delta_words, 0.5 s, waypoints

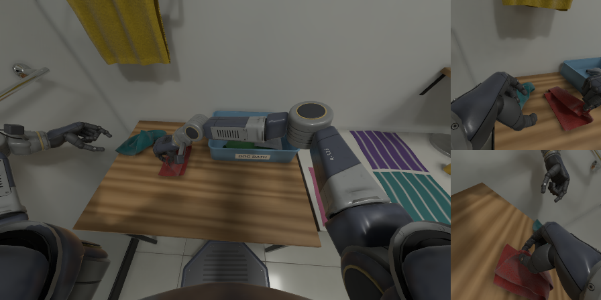R -233 504 339, -17 98 3, -98 -17 11, 0, tips 15 38 123, 16 56 124, 7 45 63, -10 43 56, -22 42 51. L -450 423 367, 68 73 7, -3 13 -99, 28, tips 16 -17 124, 15 -77 126, 6 -43 74, -10 -40 66, -21 -39 60. Base. Head 0 52. Camera 615, 0 79 61, 100 0 0

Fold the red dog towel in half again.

R right 11 up 55 away 7 tipaway 2 cw 9 tipleft 6t501509497i501492497m500500500r500500500l500500500 L right 0 close 1t500500500i500500500m499500500r500500500l500500500 B500500500
